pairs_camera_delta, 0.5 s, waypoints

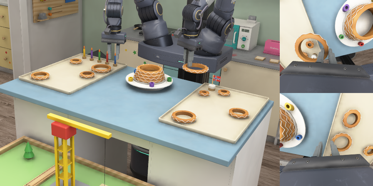R -127 -176 1980, -4 92 38, -98 -11 17, 26. L 213 -133 1823, -5 92 39, -61 -33 72, 13. Base. Camera 704, 5 -92 -39

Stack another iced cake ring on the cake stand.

R: position x=-103 y=+7 z=+64 rotation rx=+0.2 ry=-1.3 rz=-0.2 | L: position x=-130 y=-40 z=+50 rotation rx=-0.1 ry=+4.1 rz=+1.7 grip=-5 | base forward=+0 left=+0 turn_left=+0.0
